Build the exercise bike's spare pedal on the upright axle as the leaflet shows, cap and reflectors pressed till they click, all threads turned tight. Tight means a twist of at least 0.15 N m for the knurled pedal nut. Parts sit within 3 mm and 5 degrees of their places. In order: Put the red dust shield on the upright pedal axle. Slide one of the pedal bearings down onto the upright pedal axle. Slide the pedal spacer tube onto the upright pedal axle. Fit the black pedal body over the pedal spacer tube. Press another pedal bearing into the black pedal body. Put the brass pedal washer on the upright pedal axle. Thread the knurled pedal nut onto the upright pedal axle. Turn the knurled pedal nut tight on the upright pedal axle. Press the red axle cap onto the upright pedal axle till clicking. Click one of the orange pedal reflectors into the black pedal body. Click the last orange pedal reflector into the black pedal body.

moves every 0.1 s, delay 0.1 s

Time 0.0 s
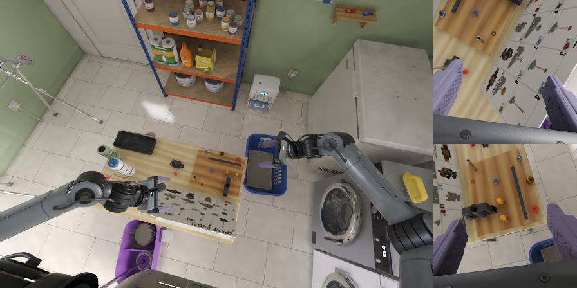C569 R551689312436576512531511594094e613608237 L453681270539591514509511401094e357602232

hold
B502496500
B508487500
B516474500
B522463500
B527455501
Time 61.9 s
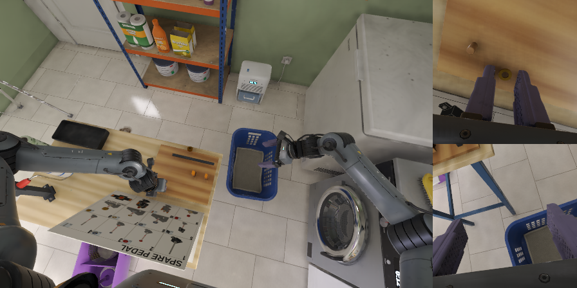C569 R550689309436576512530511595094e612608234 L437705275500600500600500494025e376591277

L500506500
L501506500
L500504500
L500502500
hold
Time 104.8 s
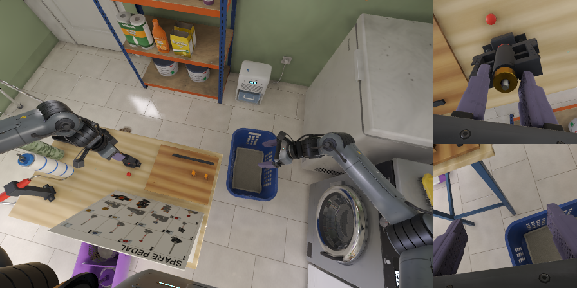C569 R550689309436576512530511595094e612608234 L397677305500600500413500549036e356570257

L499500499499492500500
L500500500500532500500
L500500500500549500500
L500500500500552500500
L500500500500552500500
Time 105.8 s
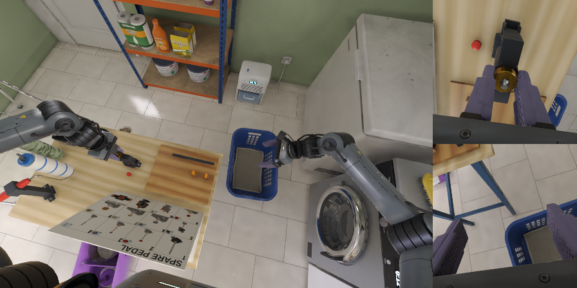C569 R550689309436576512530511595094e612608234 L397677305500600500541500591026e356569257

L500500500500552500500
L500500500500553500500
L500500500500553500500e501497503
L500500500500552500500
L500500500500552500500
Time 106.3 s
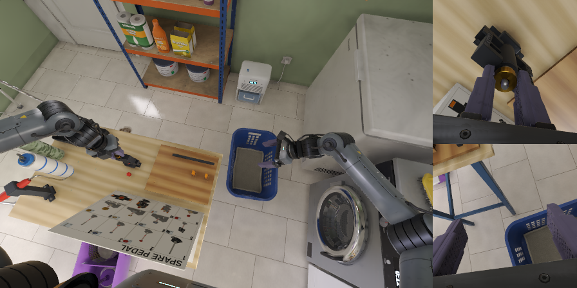C569 R550689309436576512530511595094e612608234 L397677305500600500599500515026e356569257

L500500500500549500500
L500500500500530500500
hold
hold
hold
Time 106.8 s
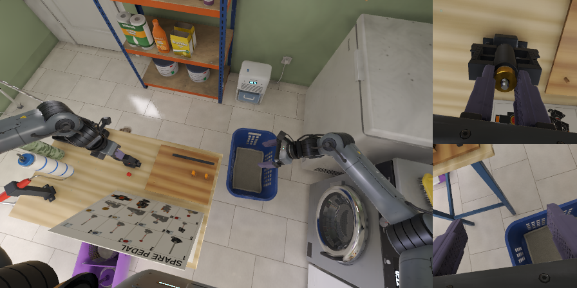C569 R551688311436576512530511595094e613607236 L398677307500600500595500469026e358569259

L500500500500517500500
L500500500500531500500
L500500500500522500500
hold
hold
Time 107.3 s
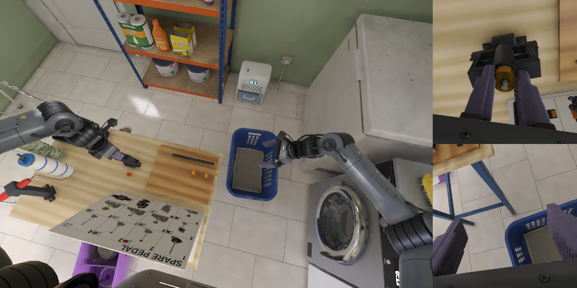C569 R551688311436576512530511595094e613607236 L398677307500600500582500442026e358569259

L500500500500517500500
L500500500500531500500
L500500500500521500500
L500500500499507500500
hold
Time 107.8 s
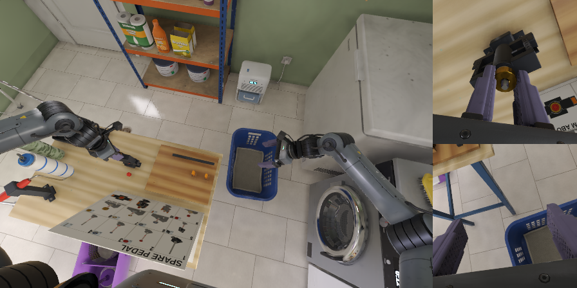C569 R551688311436576512530511595094e613607236 L398677307500600500561500421024e358569259

hold
L500500500500517500500
L500500500500531500500e500497502
L500500500500522500500
hold
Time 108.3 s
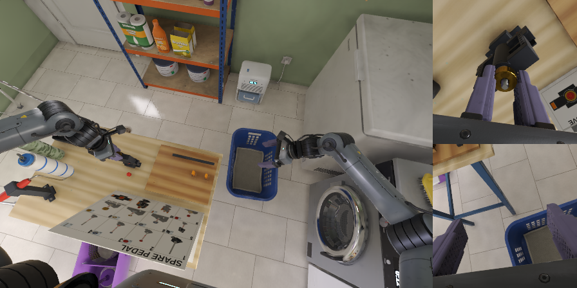C569 R550689309436576512530511595094e612608234 L397677305500600500537500407025e357568258

L500500500500503500500
hold
hold
L500500500500501500513
hold
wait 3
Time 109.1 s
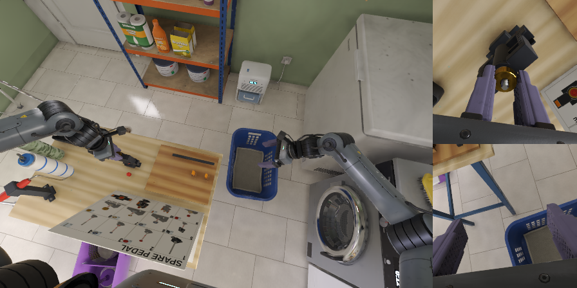C569 R550689309436576512530511595094e612608234 L397677305500600500536500407029e356568258

hold
hold
hold
L500489500
L500477500
L500472498
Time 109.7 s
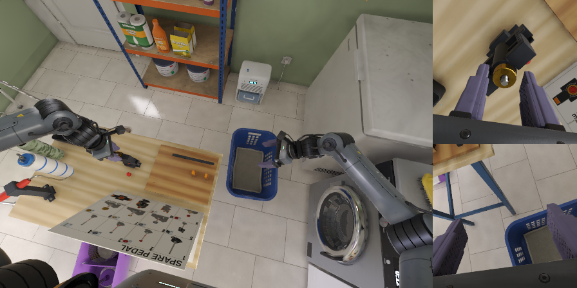C569 R550689309436576512530511595094e612608234 L397672305500600500535500406038e355568256

L499474494500499499500
L500484494502494497500
L501494495505489496500
L501499495506487495500
L501501496507486494500
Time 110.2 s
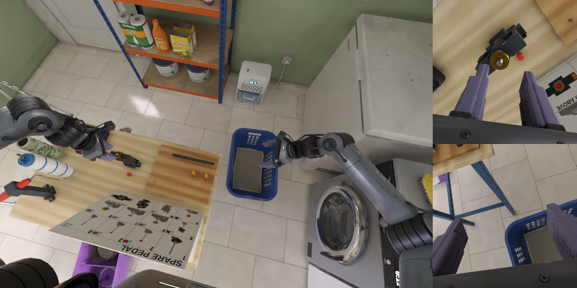C569 R550689309436576512530511595094e612608234 L397664302504600505546503411038e352568247

L501503496507485494500
L500504495507485494497
L500505495507485494500e496508471
L500506494507485494500e497507472
L500507494507485494500e497504472
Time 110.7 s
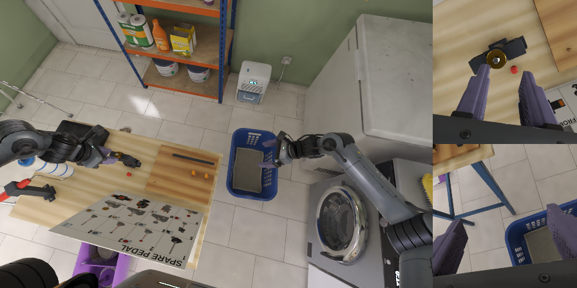C569 R550689309436576512530511595094e612608234 L397667300512597523572507431035e348571229

L499508494507485494500
L500509494507486493500
L500509495507486493500e499495480
L500509495507485494500e499491486
L499508496507485494500e500493488
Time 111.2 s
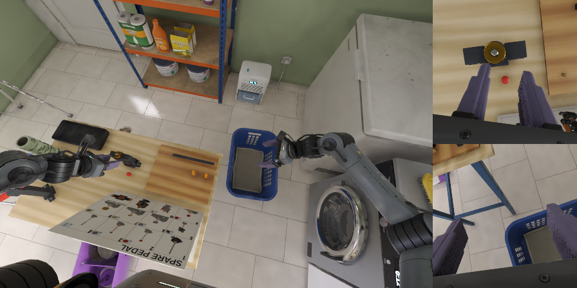C569 R550689309436576512530511595094e612608234 L397671296515591539589505455035e347570217

L499509496507486494500e500494492
L499510496507486495500e500493500
L499515495505489496500e501495511
L499522495503494497500e500497521
L499534496e501501540
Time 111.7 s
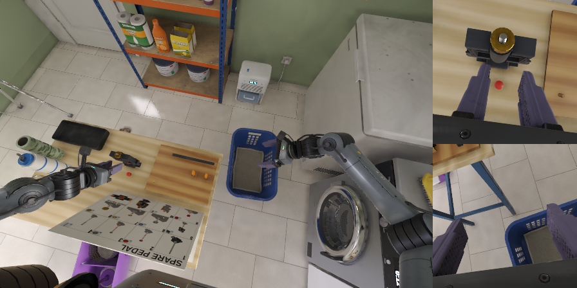C569 R550689309436576512530511595094e612608234 L396680294513585551597500476035e347567220

L499544497e505510555
L501543499e509517551
L501536500e510520539
L500525500e509516526
L500516499e506511513
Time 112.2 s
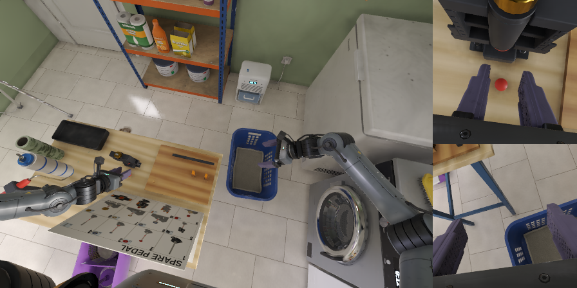C569 R550689309436576512530511595094e612608234 L396700293513585551597500476035e351574244

L500507500
hold
hold
hold
L500506500
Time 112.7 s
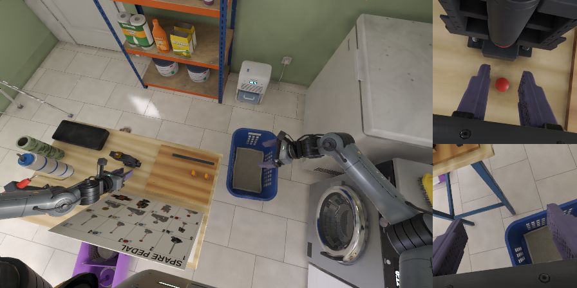C569 R550689309436576512530511595094e612608234 L396702293513585551597500476035e352576245

L500512500
L500512500e503510504
L500509500
L499505498500499500500
hold
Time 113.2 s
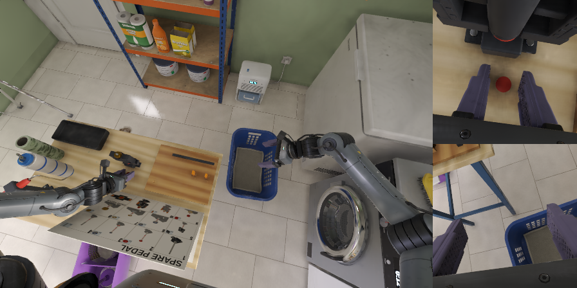C569 R550689309436576512530511595094e612608234 L396707293513585551597500477035e354580248

hold
L500500500500500500473
hold
hold
hold
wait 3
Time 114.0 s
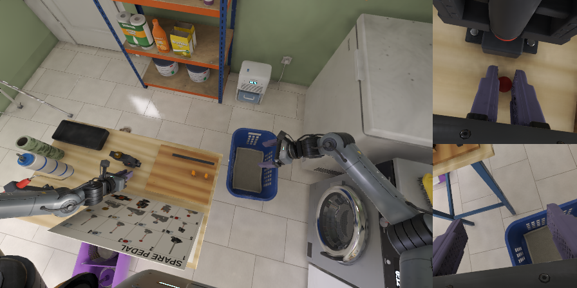C569 R550689309436576512530511595094e612608234 L396707293512585551597500477017e354580248

hold
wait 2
L500488500
L500474501
L499461502
L500453504
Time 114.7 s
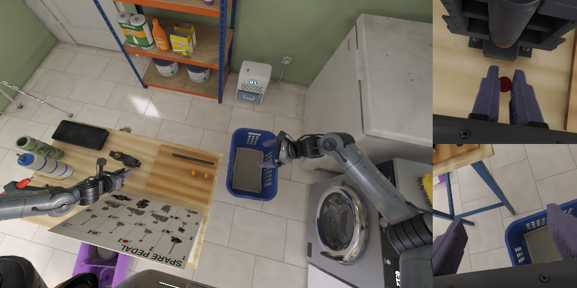C569 R550689309436576512530511595094e612608234 L396696293512585552597500477017e350572241

L501455506500496500500
L501460507500492500500
L500464509500487500500
L499466511500483500500
L500467513500482500500
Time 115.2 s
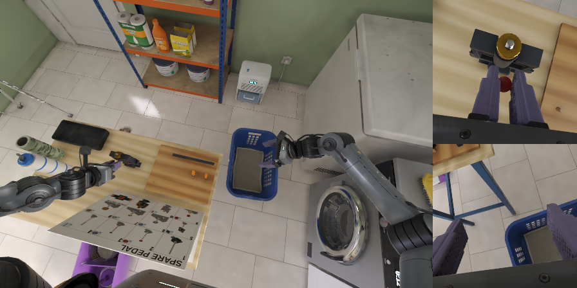C569 R550689309436576512530511595094e612608234 L396674298502585553600500496017e348561228

L500468513500482500500
L500471512499482500500
L500475511499482500500
L499483510500482500500
L499493509500483501500
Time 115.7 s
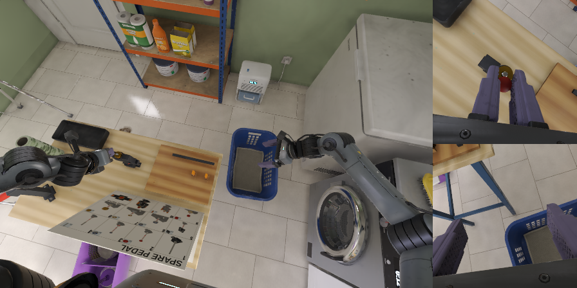C569 R550689309436576512530511595094e612608234 L396659304485585551595499530017e348563232

L500510508500490501500
L501523507
L500524502
L500517500
L500508500
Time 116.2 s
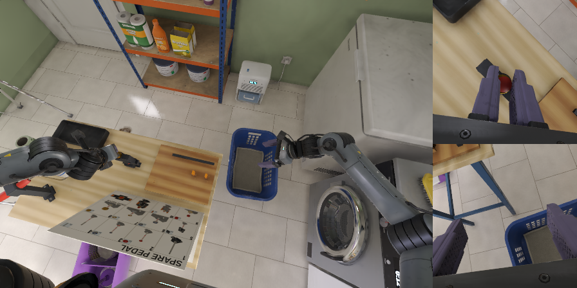C569 R550689309436576512530511595094e612608234 L396667307480585549592500538017e350568241

L500503500
hold
hold
L501503500
L500506500
L500507499
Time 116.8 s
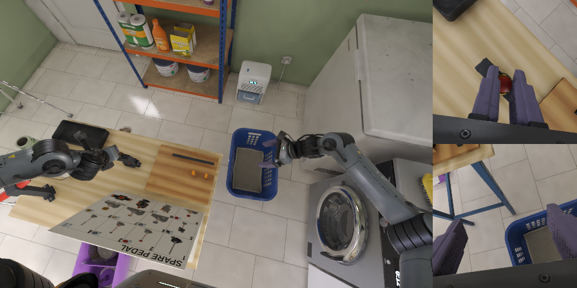C569 R550689309436576512530511595094e612608234 L396669307480585549592500538017e350569242

L500507499
L500508500
L500508500
L500510500
L500512499
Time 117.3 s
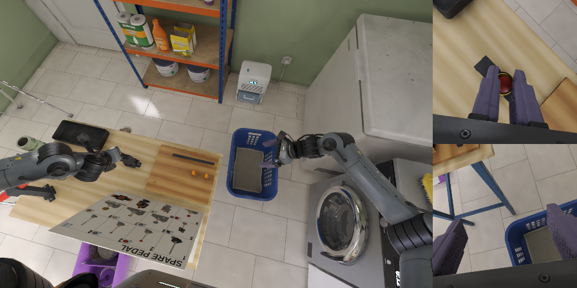C569 R549689309436576512530511595094e612608234 L396672307480584550592500538017e351569243

L500512499
hold
hold
L500506499
L500503499
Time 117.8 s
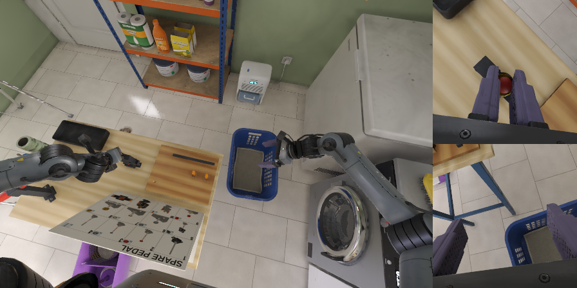C569 R549689309436576512530511595094e612608234 L396673307479584550592500538017e351570243

L500500499
L500498499
hold
hold
L500498500500500500515
hold
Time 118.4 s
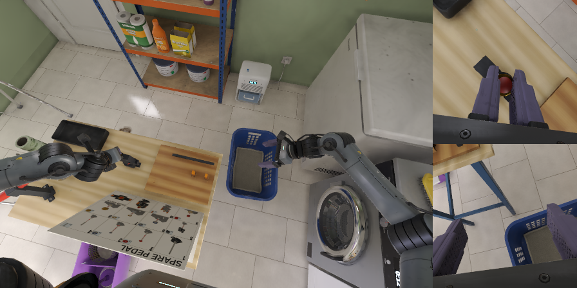C569 R550688309436576512530511595094e612608234 L396672307480585549592500538017e351569243

hold
L500498499
hold
hold
hold
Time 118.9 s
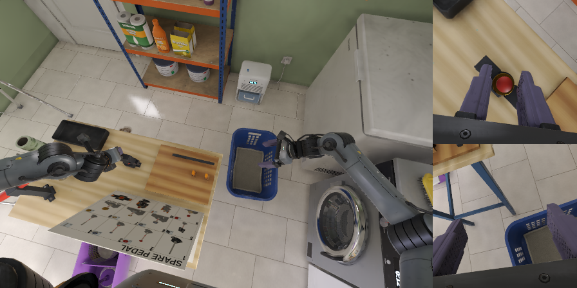C569 R550689309436576512530511595094e612608234 L396672307480585549592500538032e351569243

hold
L502490500
L506481499499499499500
L516485497498494497500
L526495495496490495500
L535505494494487494500e522519550
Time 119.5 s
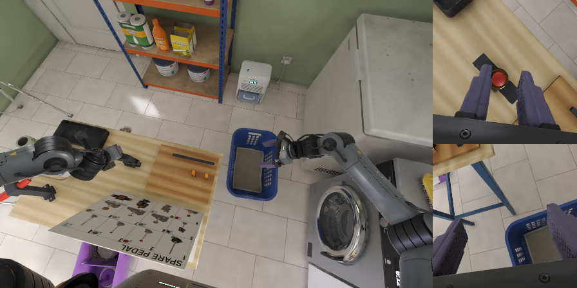C569 R549689309436576512530511595094e612608234 L401666305480586546590498544032e353571249

L540513492493485494500e530522558
L542515492494485494500e535522554
L543517490493484493500e537518548
L543517490493484492500e538507544
L543516491493485493500e540499542
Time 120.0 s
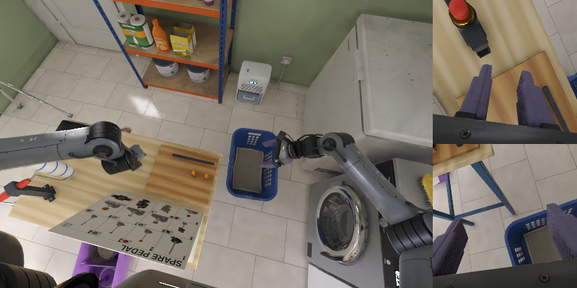C569 R550689309436576512530511595094e612608234 L423674301481594529574494567032e371581276

L543515492493485493500e541495538
L543515491494485493500e539498531
L543515491494485492500e534507521
L544515490493485492500e529513515
L543515491493485492500e528515511
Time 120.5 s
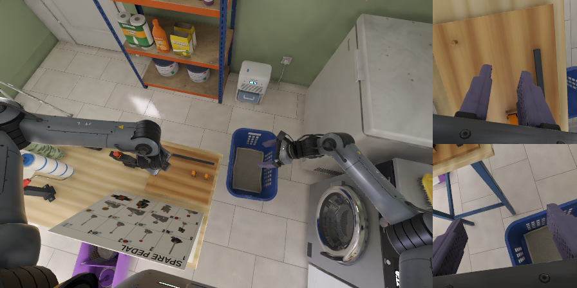C569 R550689309436576512530511595094e612608234 L448682296488598513550494586032e392583292

L544515492494485492500
L540515492494486493500
L534514493495488494500
L521513496497492496500
L509511499
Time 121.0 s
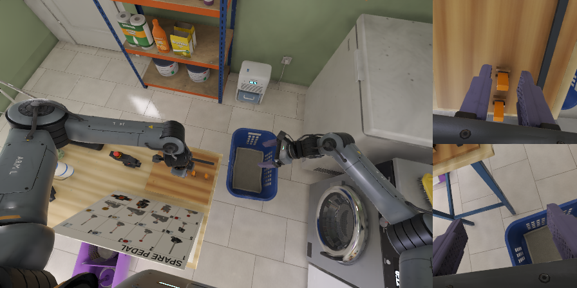C569 R550689309436576512530511595094e612608234 L469691292499600501526500597032e403591295

L502507499
hold
hold
hold
hold
L500508501500499500500
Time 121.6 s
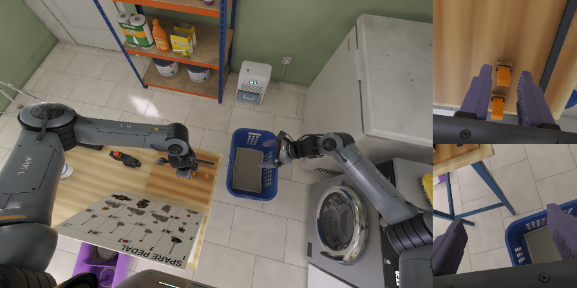C569 R550689309436576512530511595094e612608234 L470693291500600500525500597032e404592295

L500515501
L500516499500499500500
L500512499
L500507500500499500500
hold
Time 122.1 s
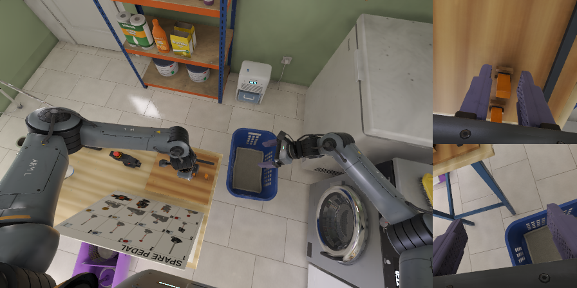C569 R550689309436576512530511595094e612608234 L470700292500600500523500597032e405596294

hold
L500499500500500500475
hold
hold
hold
hold
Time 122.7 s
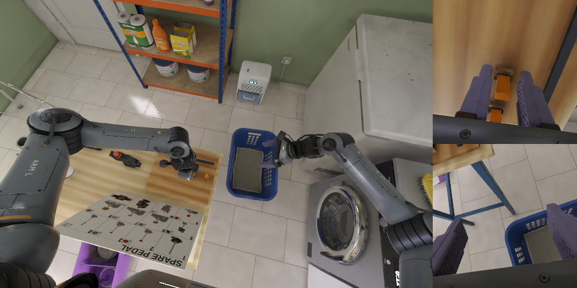C569 R550689309436576512530511595094e612608234 L470700292500600500523500597018e405596294

hold
hold
hold
L500489500
L499476500e495485504
L495463502e491477505
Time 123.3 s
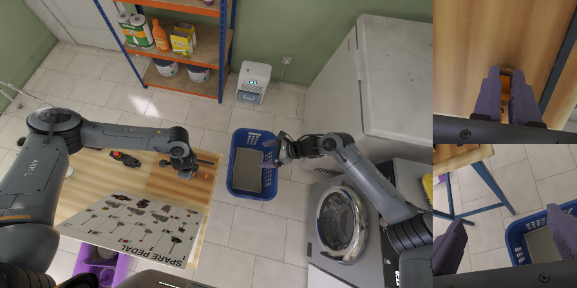C569 R550689309436576512530511595094e612608234 L470696291500600500522500597015e404593294

L489456503
L477458504500500500500
L467465506501500499500e465466491
L458475508502501499500e460467484
L454481509502501500500
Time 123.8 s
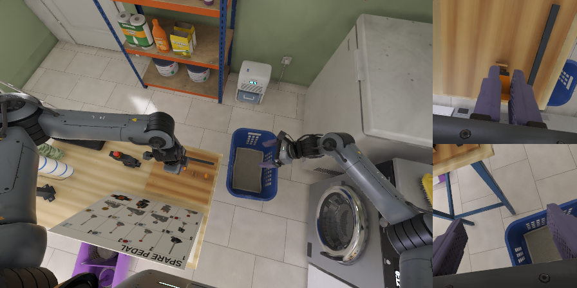C569 R550689309436576512530511595094e612608234 L458675294501600502523498597015e387576291

L452486508502500500500
L452488509503500499500
L451488509503500499500
L452487510503500500500
L452487510
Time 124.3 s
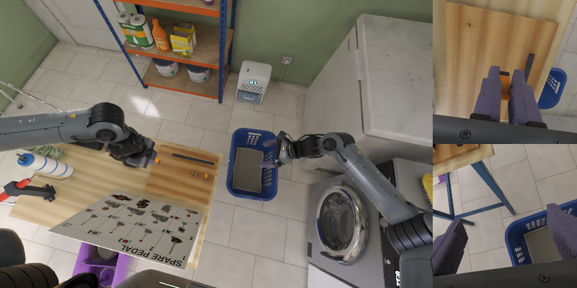C569 R550689309436576512530511595094e612608234 L431667299502600507523493597015e364570269

L452488509502501500500
L452488509503501499500
L451488509503500499500
L452487509503500500500
L451489510503500500500
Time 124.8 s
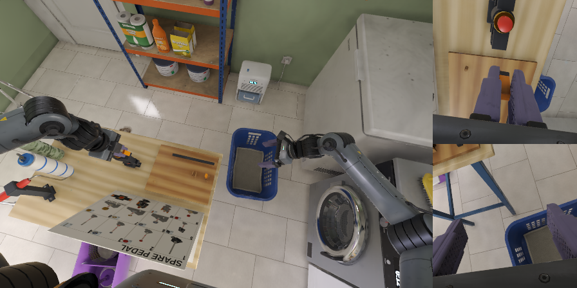C569 R550689309436576512530511595094e612608234 L404660304504599512524488596015e351567246

L452496510503500500500
L454505508503500499500
L465522506
L479537503501500500500
L493540501
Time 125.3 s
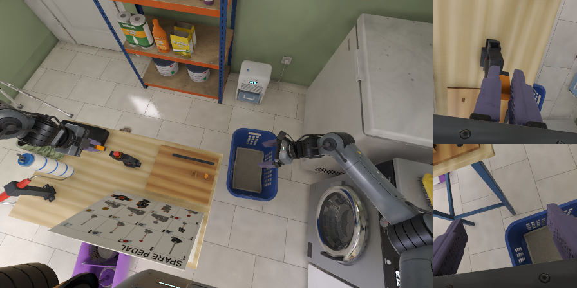C569 R549689309436576512530511595094e612608234 L381664308505599516524484596015e349567237

L502535500
L504525499
L503516499
L502508499
hold
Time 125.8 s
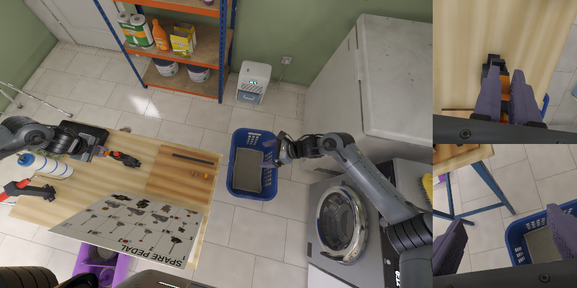C569 R550689309436576512530511595094e612608234 L381679308505599516524483596015e350569242

hold
L500500500
hold
L501502500
L502504499
L501504499
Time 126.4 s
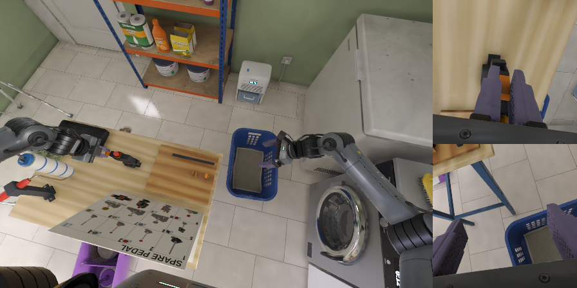C569 R550689309436576512530511595094e612608234 L382680308504599516524483596015e351569242

L501503499
L500502499
L500501498
L499501498
L499502499
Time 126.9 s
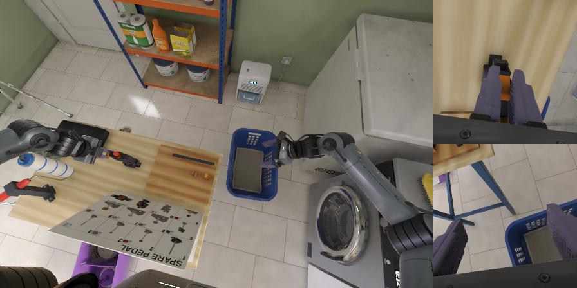C569 R550689309436576512530511595094e612608234 L382681307504599516524483596015e351569242

L500503500
L501502501
hold
hold
L500500500501499500500
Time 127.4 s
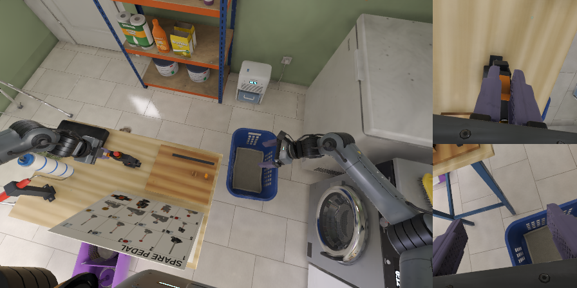C569 R550689309436576512530511595094e612608234 L382682307504599516524483596015e351569243

hold
L500501500500500500500
L500500500
L500500500499500500500
L500500501494500502500
